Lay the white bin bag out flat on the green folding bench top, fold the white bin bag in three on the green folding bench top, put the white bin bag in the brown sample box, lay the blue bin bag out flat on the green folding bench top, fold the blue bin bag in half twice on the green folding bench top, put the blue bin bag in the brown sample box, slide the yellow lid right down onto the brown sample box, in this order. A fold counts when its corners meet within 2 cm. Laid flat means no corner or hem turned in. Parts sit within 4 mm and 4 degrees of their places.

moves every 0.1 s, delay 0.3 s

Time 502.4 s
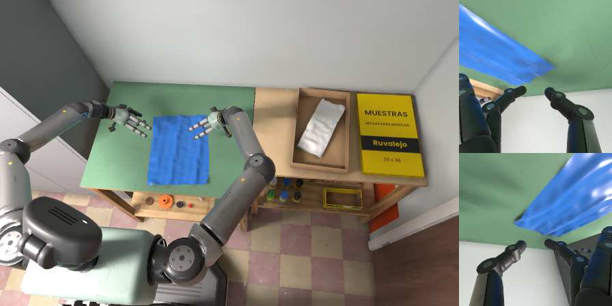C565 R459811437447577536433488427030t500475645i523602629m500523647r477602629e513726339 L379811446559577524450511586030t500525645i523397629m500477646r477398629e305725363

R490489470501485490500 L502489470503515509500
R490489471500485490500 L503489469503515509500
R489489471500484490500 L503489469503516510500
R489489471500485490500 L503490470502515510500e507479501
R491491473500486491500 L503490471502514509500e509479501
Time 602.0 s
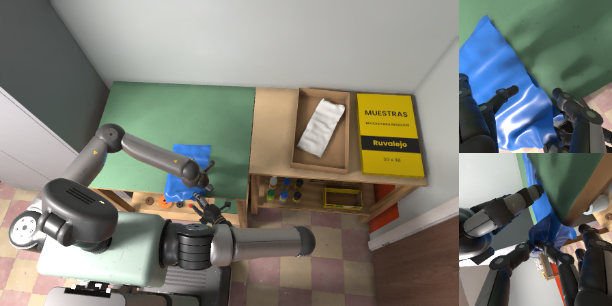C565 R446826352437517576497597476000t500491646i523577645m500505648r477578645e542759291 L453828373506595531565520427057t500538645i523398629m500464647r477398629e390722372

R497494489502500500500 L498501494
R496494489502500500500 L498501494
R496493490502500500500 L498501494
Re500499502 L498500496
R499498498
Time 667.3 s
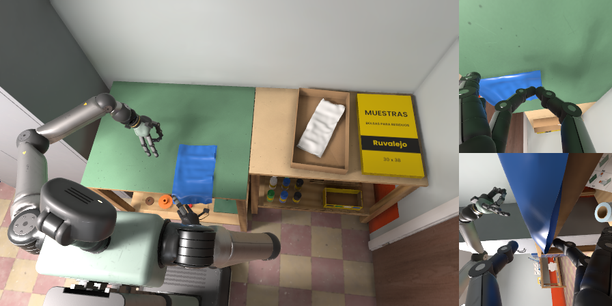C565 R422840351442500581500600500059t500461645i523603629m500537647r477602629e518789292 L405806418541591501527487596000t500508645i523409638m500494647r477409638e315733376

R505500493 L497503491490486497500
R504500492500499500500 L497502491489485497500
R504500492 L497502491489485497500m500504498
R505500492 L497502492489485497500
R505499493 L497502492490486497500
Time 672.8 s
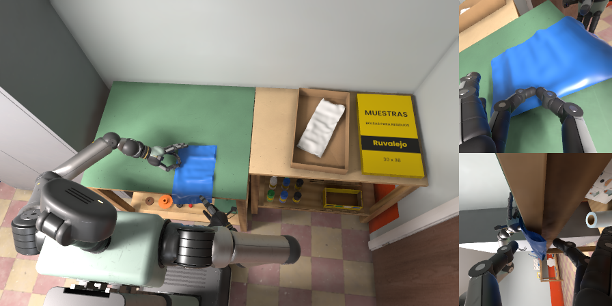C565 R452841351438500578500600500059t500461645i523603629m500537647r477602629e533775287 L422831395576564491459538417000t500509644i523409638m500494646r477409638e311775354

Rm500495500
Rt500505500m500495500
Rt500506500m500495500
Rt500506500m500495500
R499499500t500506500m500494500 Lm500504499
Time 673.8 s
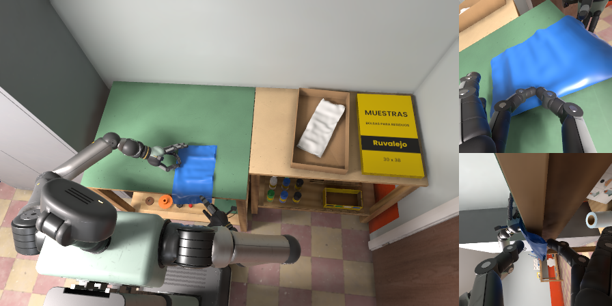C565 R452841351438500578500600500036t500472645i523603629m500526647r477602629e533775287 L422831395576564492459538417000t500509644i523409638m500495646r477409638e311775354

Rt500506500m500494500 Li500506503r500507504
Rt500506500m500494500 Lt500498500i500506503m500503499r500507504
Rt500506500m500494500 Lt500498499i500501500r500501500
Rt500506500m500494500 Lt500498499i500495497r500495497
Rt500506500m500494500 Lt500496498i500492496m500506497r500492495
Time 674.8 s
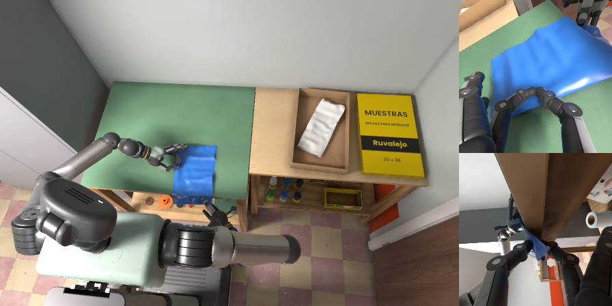C565 R452841351438500578500600500003t500488645i523603629m500509647r477602629e533775287 L422831395576564492459538417000t500508644i523413640m500495646r477413640e311775354

Rt500507499m500492499 Li500504502
Rt500506498m500492497r500500501 Lt500498499i500504502m500504498r500505502
Rt500510495i500498502m500485493r500497503 Li500497499m500503498r500498499
Rt500514494i500494505m500480490r500494505 Li500493496r500493497
Ri500492506r500492507 Lt500498499i500491495m500504498r500491495
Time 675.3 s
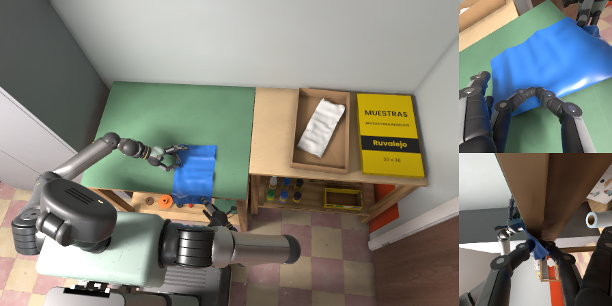C565 R452841351438500578500600500000t500491647i523603629m500508649r477602629e533775287 L422831395576564492459538417000t500508644i523421644m500495646r477420644e311775354

R499499499i500493506r500493506 L500500499i500493496r500493496
R499498499i500494505r500495504 L500501499i500495497r500495497
R500497499t500513494i500493505r500496503 L499502499i500496498
Rr500497502 L499502500t500495498m500509497r500498499
R499498499 L499502500t500492496i500503502m500513494r500503502
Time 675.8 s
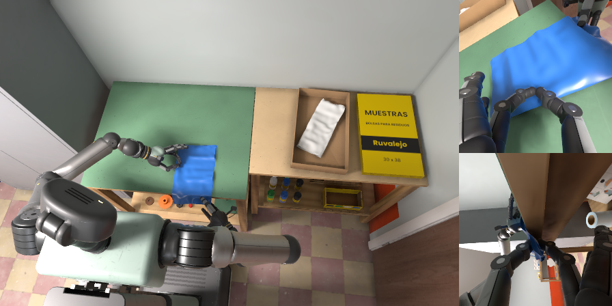C565 R452840351438500578500600500000t500491647i523595636m500507649r477593637e533775287 L422831395576564492459538417000t500508644i523413640m500494646r477413640e311775354

R499497499i500496502 L500502499i500505503m500513494r500506503
Ri500496502r500499501 L499502499t500492497i500506503r500506504
R500498499i500496502r500498501 L499502499t500492497i500506503r500506503
R500497499i500495502r500499501 L499502499t500491497i500506503m500513494r500505503
Ri500495502 Li500506503r500503501
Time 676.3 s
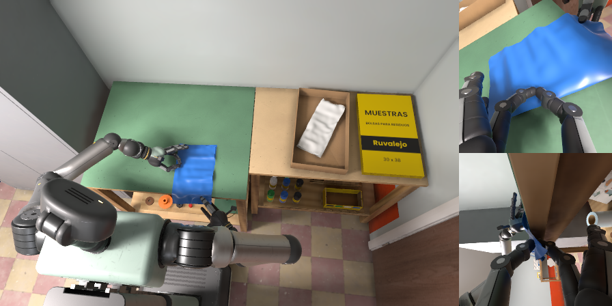C565 R452839351438500578500600500000t500491647i523587641m500507649r477589640e533774287 L422833395576564491459538417000t500508644i523413641m500495646r477414641e312775354

R499498500i500495502r500503498 L499501499r500503501
R499497500i500496502
Lr500502501
R500498499
R500498499 Lr500501501
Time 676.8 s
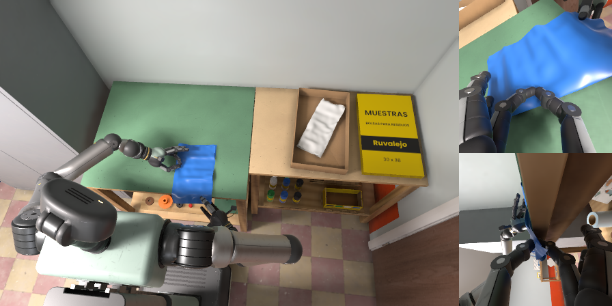C565 R452838351438500578500600500000t500491647i523580644m500507649r477587642e534773287 L422833395576564492459538417000t500507644i523421645m500495646r477420644e312776353

R499497499 Li500501500
Lr500501500
R499498499
R499498499
R500498500
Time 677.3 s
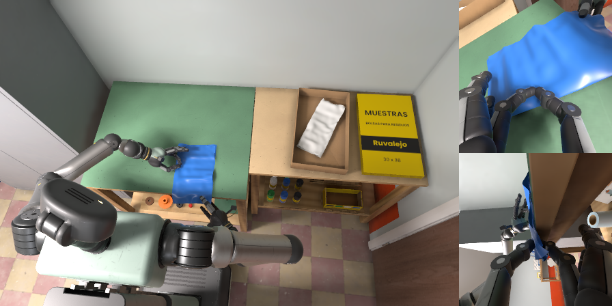C565 R452837351438500578500600500000t500491647i523577645m500507649r477587642e535772287 L422834395576564492459538417000t500507644i523422645m500495647r477422645e312776353

R500498500
R499498499
hold
hold
hold
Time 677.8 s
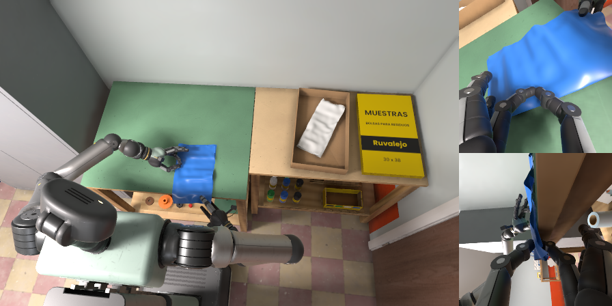C565 R452837351438500578500600500000t500491647i523577645m500507649r477587642e535772287 L422834395576564492459538417000t500507644i523423645m500495647r477423645e312776353

hold
hold
hold
hold
hold
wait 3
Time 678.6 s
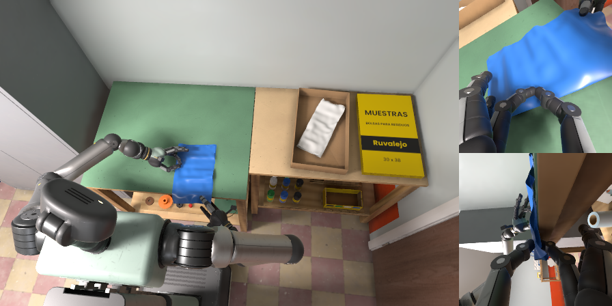C565 R452837351438500578500600500000t500491647i523577645m500508649r477587642e535772287 L422834395576564492459538417000t500507644i523423645m500495647r477423645e312776353

hold
hold
hold
hold
hold
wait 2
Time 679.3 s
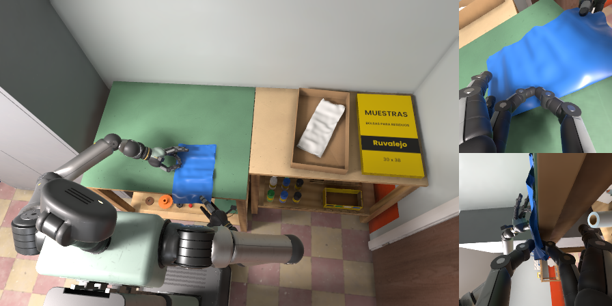C565 R452837351438500578500600500000t500491647i523577645m500508649r477587642e535772287 L422834395576564492459538417000t500507644i523423645m500495647r477423645e312776353

hold
hold
hold
hold
hold
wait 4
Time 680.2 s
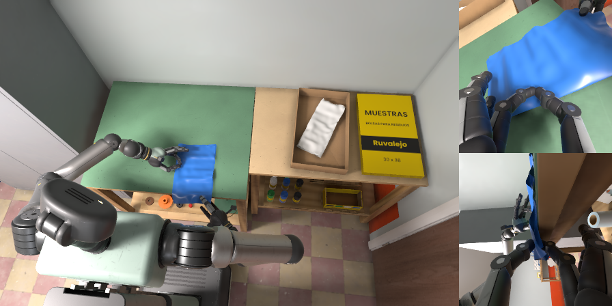C565 R452837351438500578500600500000t500491647i523577645m500508649r477587642e535772287 L422834395576564492459538417000t500507644i523423645m500495647r477423645e312776353

hold
R499497499498500500500
R499495499495499500500
R499491500490499501500
R499487500486499502500
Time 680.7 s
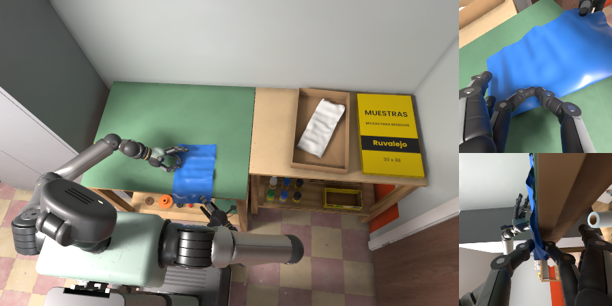C565 R452836351438500578500600500000t500491647i523577645m500508649r477587641e535772287 L422834395576564492459538417000t500507644i523423645m500495647r477423645e312776353

R498485500484498502500
R498484502483498502500
R499484505482499501500
R500485507482499501500
R500486509481499502500
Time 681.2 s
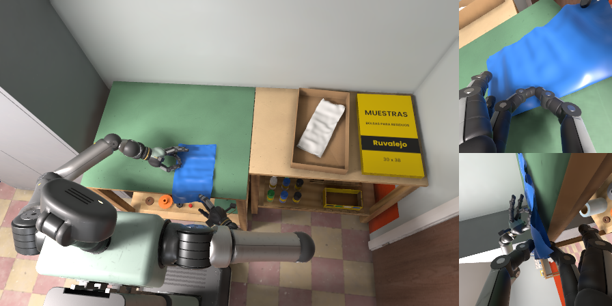C565 R451831351436517575498597476000t500491647i523577645m500508649r477587641e542761287 L422834395576564492459538417000t500507644i523423645m500494647r477423645e312776353

R501487511482500502500
R501487513482500501500
R500487512481499501500
R500486513481499502500
R501486513482500502500
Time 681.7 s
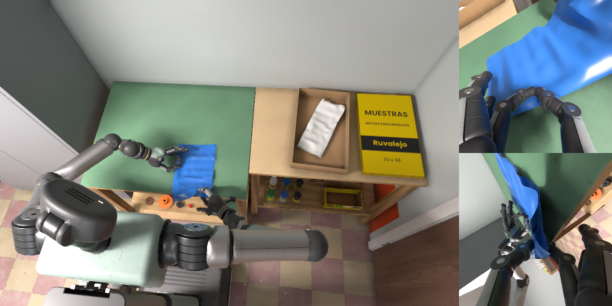C565 R452824356434539564495583444000t500491647i523577645m500508649r477587641e548744286 L422834395576564492459538417000t500507644i523423645m500494647r477423645e312776353

R501485515481500501500
R501484515481500501500
R501483516481500502500
R500483517481499502500
R501482518481499501500e497497529
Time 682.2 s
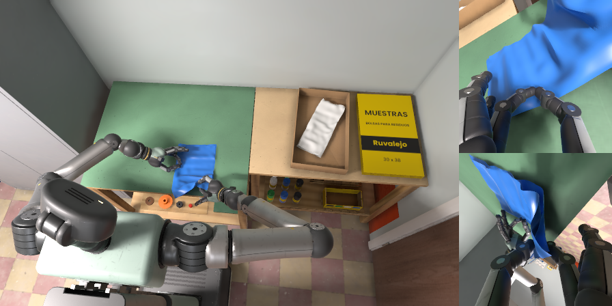C565 R452818363433556549493561421000t500491647i523577645m500508649r477587641e550735287 L422834395576564492459538417000t500507644i523423645m500494647r477423645e312776353

R501482519481500501500
R501481520481500501500
R501481520482500502500
R501485523484500501500
R501491526485500501500 L500500499
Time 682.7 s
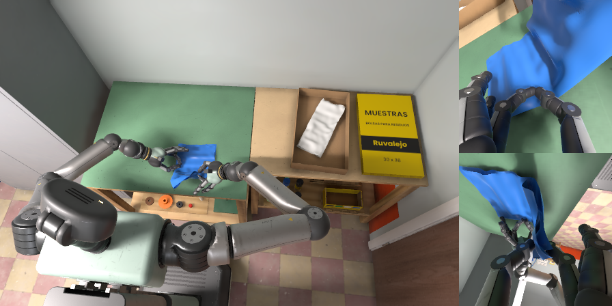C565 R453809372431568526492529405000t500491646i523577645m500508649r477587641e549733299 L422834395576564492459538417000t500507644i523423645m500494647r477423645e312776353

R501499530488500501500
R502506533491500501500
R502513532492500500500
R502516530493500500500
R501520526494500500500
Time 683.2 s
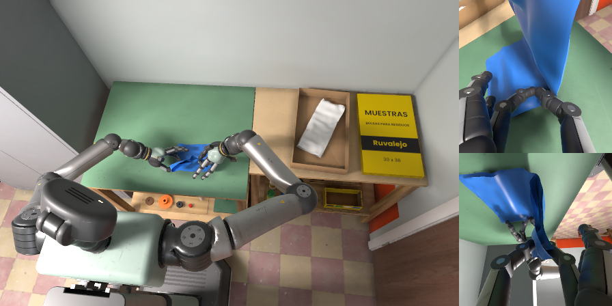C565 R454804388429571504492498400000t500491646i523577645m500508649r477587641e543734318 L422834395576564492459538417000t500507644i523423645m500494647r477423645e312776353

R501523523495500500500
R501523520496500500500
R501523518497500500500
R501522515498501500500
R501522512
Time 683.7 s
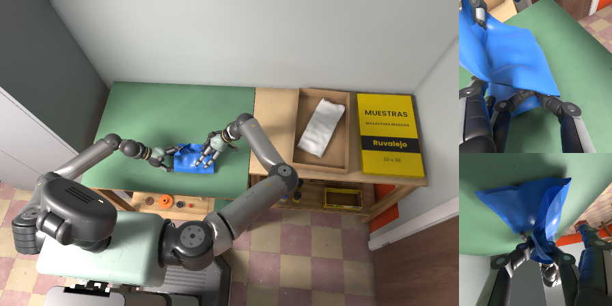C565 R455815403429570495493485401000t500491646i523577645m500508649r477587641e531738336 L422834395576564492459538417000t500507644i523423645m500494647r477423645e312776353

R501520509
R500517508
R500513506
R500508503
R500502501500500500500
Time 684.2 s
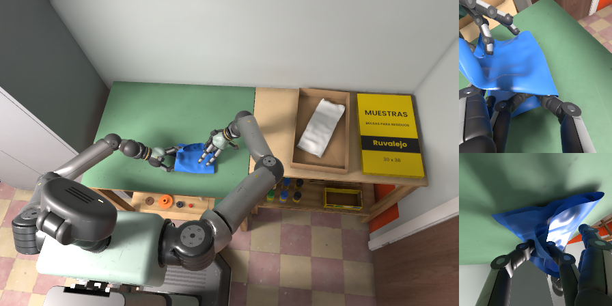C565 R456827411428569493492483402000t500491646i523577645m500508649r477587641e521743346 L422834395576564492459538417000t500507644i523423645m500494647r477423645e312776353

R500500499
hold
hold
hold
hold
hold
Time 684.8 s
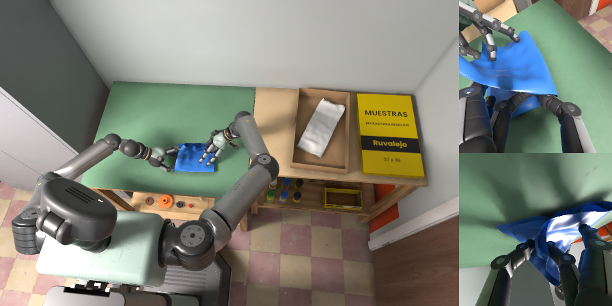C565 R456830412428570493492483402000t500491646i523577645m500508649r477587641e518744348 L422834395576564492459538417000t500507644i523423645m500494647r477423645e311776353

R499497498501500500500
R499494498
R500489497502500500500
R499485497504500499500
R500487498503500499500
R500490501502500500500
R500496505500500500500
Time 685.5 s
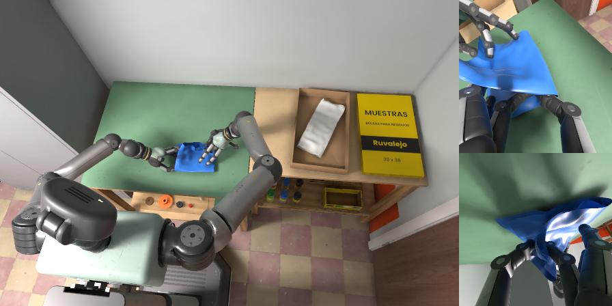C565 R456828412428570495492484402000t500491646i523577645m500508649r477587641e520743346 L422834395576564492459538417000t500507644i523423645m500494647r477423645e311776353

R500502507498500500500
R499507507498500501500
R499509506498500501500
R500510504498500500500
R500508503 L499499499
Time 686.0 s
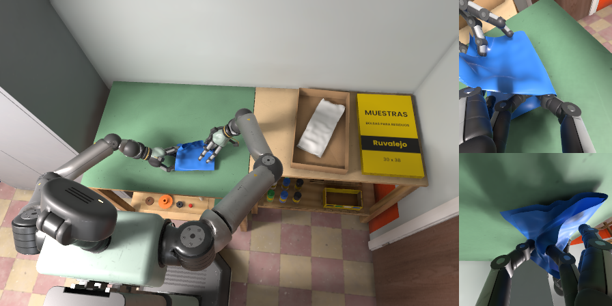C565 R456825414429570496492486401000t500491646i523577645m500508649r477587641e520742347 L422834395576564492459538417000t500507644i523423645m500494647r477423645e312776353

R500506501499500500500 L499497500
R500504500 L498496500
R500502500 L494495502t500493497m500512494
L488495503m500513494
L483496503t500492496m500514493
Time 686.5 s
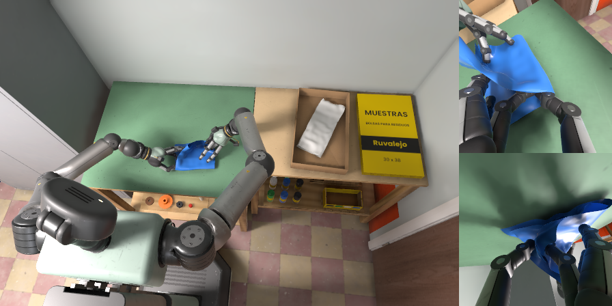C565 R456830416428569494492483402000t500491646i523577645m500508649r477587641e514744351 L422833395576564491459538417000t500507645i523423645m500494647r477423645e311776353

L479498503
L477498504
L477496504
L481490504
L486483504t500495498i500503501m500510496r500503501
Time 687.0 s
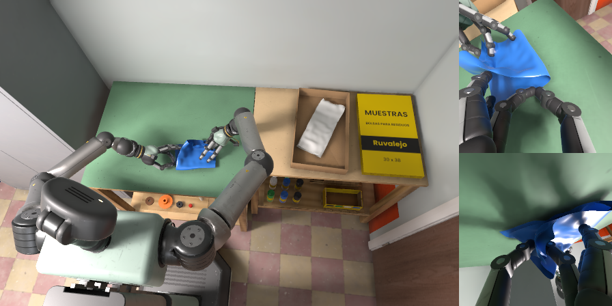C565 R457830417428569494492483402000t500491646i523577645m500508649r477587641e513744352 L415832397576564492459538417000t500507645i523423645m500495647r477423645e307773352

L491476504t500498499i500498499m500505498r500498499
L494474504t500499499i500493497r500493497
L497478503i500489495m500505498r500489495
L498485501i500490495r500490495
L499493500
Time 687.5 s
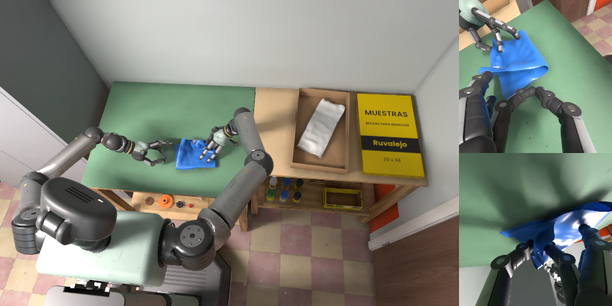C565 R456830417428570494492483402000t500491646i523577645m500508649r477587641e513744352 L405823400576564492459538417000t500508645i523423645m500494647r477423645e301769351

Li500496498m500504498r500496498
Lr500497498
Li500498499
hold
hold
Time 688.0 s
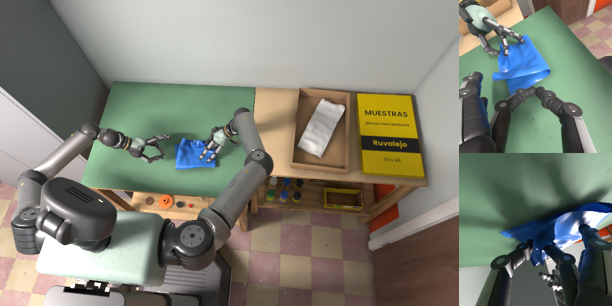C565 R456831417428570494492483402000t500491646i523577645m500508649r477587641e513744352 L404818401576564492459538417000t500509645i523411639m500494647r477411639e299767352

R500499498
L501499499
R500499498 Lt500498499
hold
R500499498
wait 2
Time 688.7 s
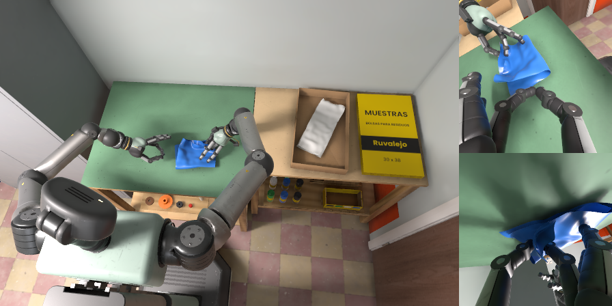C565 R457830417428570494492483402000t500491646i523577645m500508649r477587641e513744352 L405818401576564492459538417000t500508645i523410639m500494647r477409638e300767353

hold
hold
hold
hold
hold
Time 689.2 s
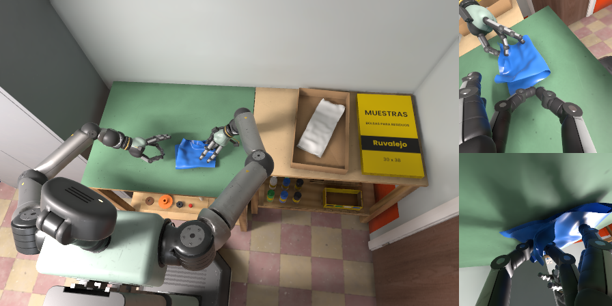C565 R457830416428570494492483402000t500491646i523577645m500508649r477587641e513744351 L405818401576564492459538417000t500509645i523410639m500494647r477409638e300767353

Lt500498499m500503498
hold
hold
hold
hold
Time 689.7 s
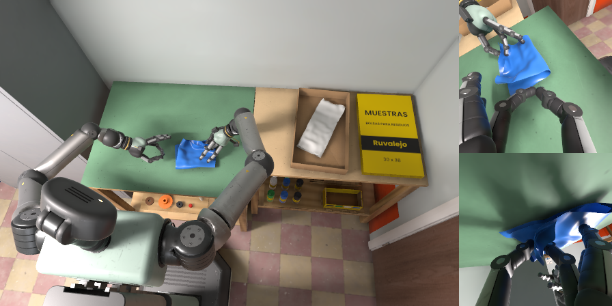C565 R457830416428570494492483402000t500491646i523577645m500508649r477587641e513744351 L405818401576564492459538417000t500509645i523410639m500494647r477409638e300767353

hold
Lt500499499
hold
hold
hold
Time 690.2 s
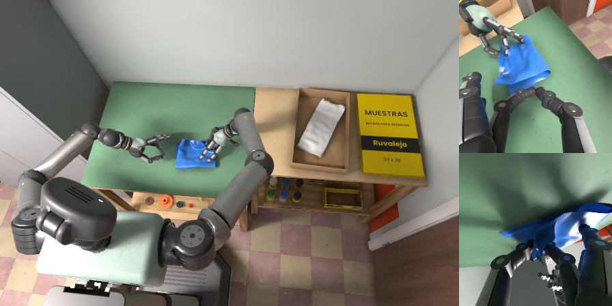C565 R457830416428570494492483402000t500491646i523577645m500508649r477587641e513744351 L405818401576564492459538417000t500508644i523410639m500494646r477409638e300767353

Lt500498499
hold
hold
hold
Lm500504499
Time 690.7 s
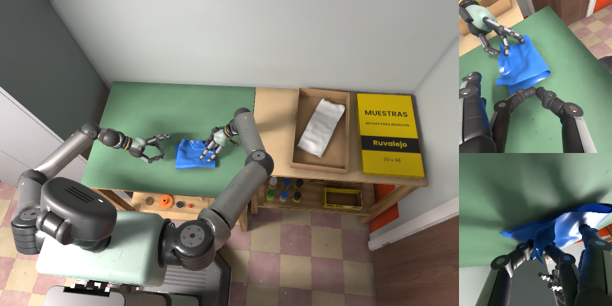C565 R457830416428570494492483402000t500491646i523577645m500508649r477587641e513744351 L405818401576564492459538417000t500509644i523410639m500494646r477409638e300767353

hold
hold
hold
hold
hold
hold
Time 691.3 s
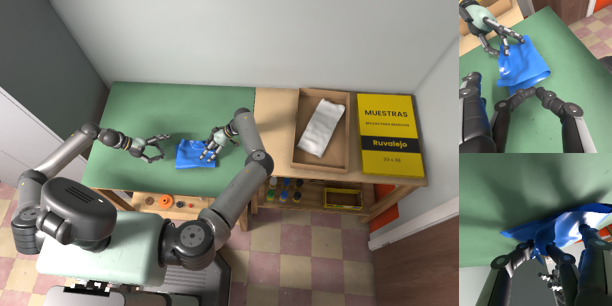C565 R457830416428570494492483402000t500491646i523577645m500508649r477587641e513744351 L405818401576564492459538417000t500509644i523410639m500494646r477409638e300767353

hold
hold
hold
hold
hold
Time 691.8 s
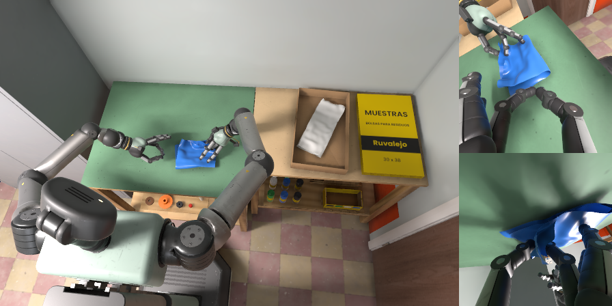C565 R457830416428570494492483402000t500491646i523577645m500508649r477587641e513744351 L405818401576564492459538417000t500509644i523410639m500494646r477409638e300767353

hold
hold
hold
hold
hold
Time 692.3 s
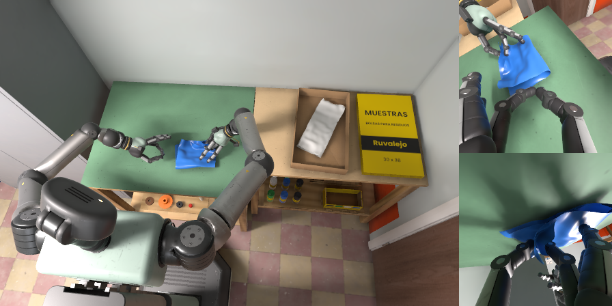C565 R457830416428570494492483402000t500491646i523577645m500508649r477587641e513744351 L405818401576564492459538417000t500509644i523410639m500494646r477409638e300767353

hold
hold
hold
hold
hold
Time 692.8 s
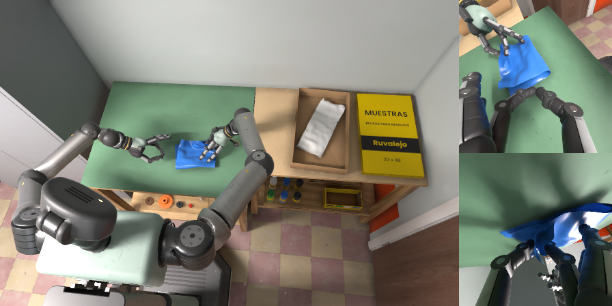C565 R457830416428570494492483402000t500491646i523577645m500508649r477587641e513744351 L405818401576564492459538417000t500509644i523410639m500494646r477409638e300767353

hold
hold
hold
hold
hold
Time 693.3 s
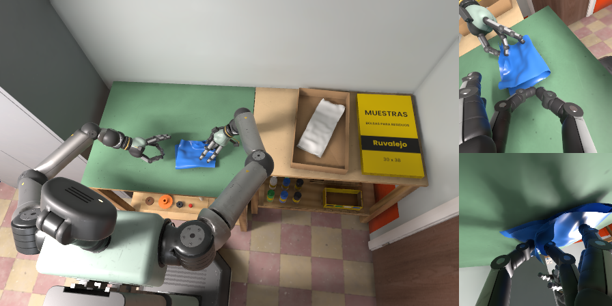C565 R457830416428570494492483402000t500491646i523577645m500508649r477587641e513744351 L405818401576564492459538417000t500509644i523410639m500494646r477409638e300767353

hold
hold
hold
hold
hold
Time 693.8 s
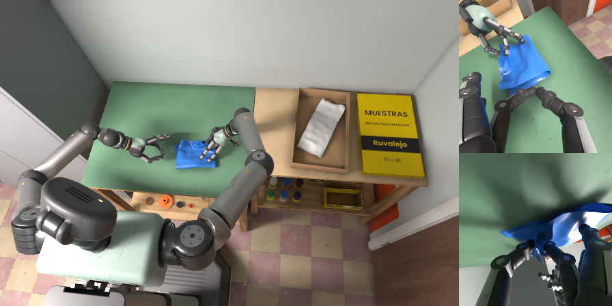C565 R457830416428570494492483402000t500491646i523577645m500508649r477587641e513744351 L405818401576564492459538417000t500509644i523410639m500494646r477409638e300767353

hold
hold
hold
hold
hold
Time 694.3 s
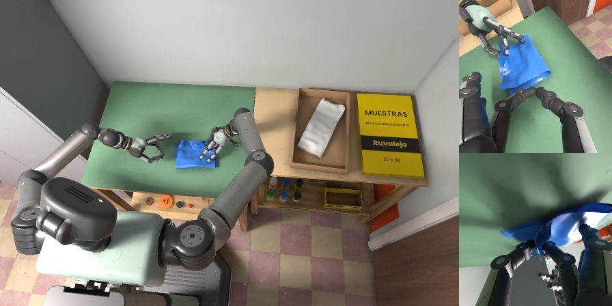C565 R457830416428570494492483402000t500491646i523577645m500508649r477587641e513744351 L405818401576564492459538417000t500509644i523410639m500494646r477409638e300767353

hold
Lm500503498
hold
hold
Lm500503499
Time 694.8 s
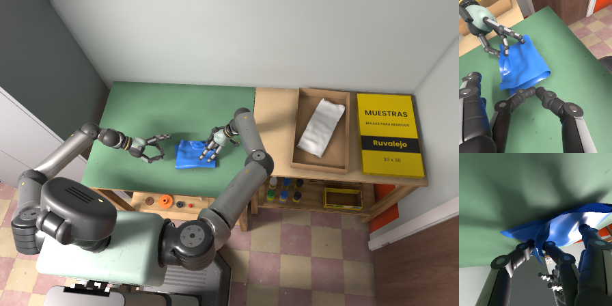C565 R457830416428570494492483402000t500491646i523577645m500508649r477587641e513744351 L405818401576564492459538417000t500509644i523410639m500494646r477409638e300767353

hold
hold
hold
hold
R500498498 L499498499502502500500
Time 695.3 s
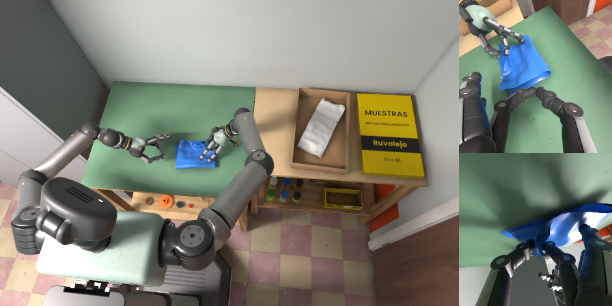C565 R457830416428570494492483402000t500491646i523577645m500508649r477587641e513744351 L405818401576564492459538417000t500509644i523410639m500494646r477409638e300767353

R500497498 L499497500504504500500
R500495497 L499495502507506501500
R499494496501499500500 L499493503509509502500
R499493495 L498491503511511502500
R499493495502498500500 L497491504513512502500
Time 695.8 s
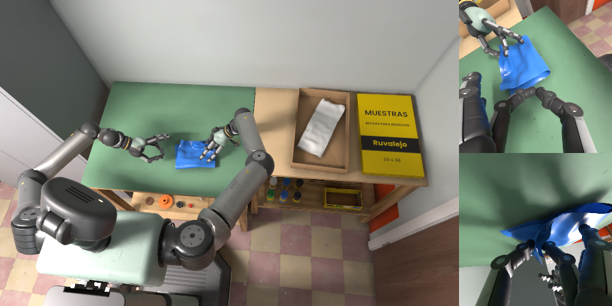C565 R457830416428570494492483402000t500491646i523577645m500508649r477587641e514744351 L404818401576565491456540419000t500509644i523410639m500494646r477409638e300766353

R500492495 L497490504513513502500
R500492494501499500500 L497490504513513502500
R500493494501499500500 L497490504513513502500m500504498
R500493495502499499500 L498491503513512502500
R499492495 L498490504513512502500
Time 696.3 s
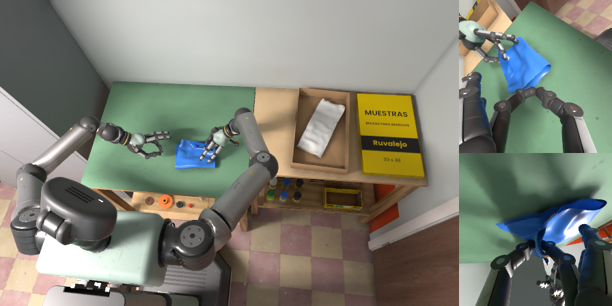C565 R457827415429570494494485401000t500491646i523577645m500508649r477587641e517742349 L403814403571569490440553440000t500509644i523410639m500494646r477409638e301761357

R499492495501499500500 L497490504513513502500m500504499
R500493494501498500500 L497491504513513502500
R500493494502498500500 L498492505513513502500
R500492493503499500500 L499492506512513503500
R500492492503499500500 L500494506512513504500
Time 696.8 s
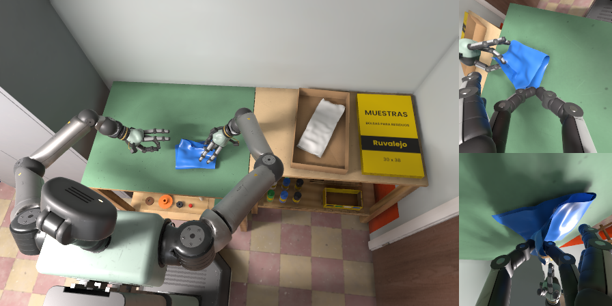C565 R457823412429570494496488401000t500491646i523577645m500508649r477587641e521741346 L401809406566574491427562471000t500509644i523410639m500494646r477409638e301756361

R499493491503499500500 L502495507511513504500
R499493490503498501500 L503496509511513505500e512483514
R500493490503498500500 L503497509511513505500e511479514
R500492490504499500500 L502497510512513505500e512482513
R499492489504499500500 L502497509512513505500
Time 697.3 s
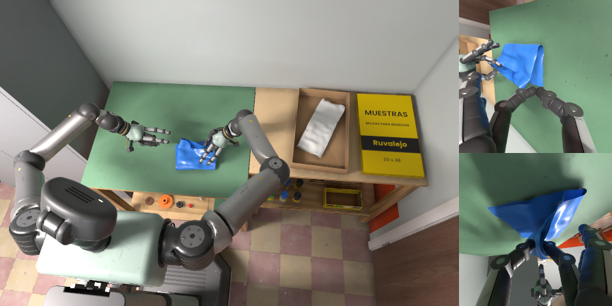C565 R457819409429571496498493400000t500491646i523577645m500508649r477587641e526739342 L401806410560580493420560505000t500509644i523410639m500495646r477409638e304750366

R500492489503498500500 L502497508511513505500m500503498
R500492490503498500500 L502497509511514505500
R499493491504499500500 L502497509511514505500e512485509
R500493490504499500500 L503497509511513505500e511481509
R500492489504498500500 L503497509512513506500e511483508
